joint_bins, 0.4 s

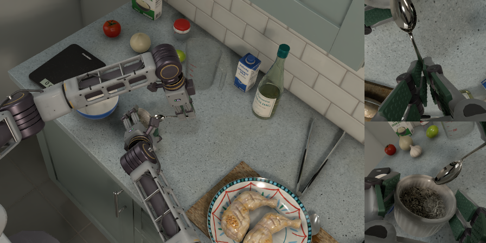R joints 57 3 -80 78 18 -40 -87, 637 274 79, 61 62 -50, 22 -73 -64, 89. L joints 60 29 -48 72 60 -87 -12, 743 194 116, 23 -20 -95, 66 75 0, 7. Torso joints 432. Camera 57 -357 1262, 46 38 -80, 70 -71 7

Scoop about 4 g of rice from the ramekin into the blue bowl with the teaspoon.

128 128 128 128 128 128 128 182 124 132 129 134 128 130 129 0 128
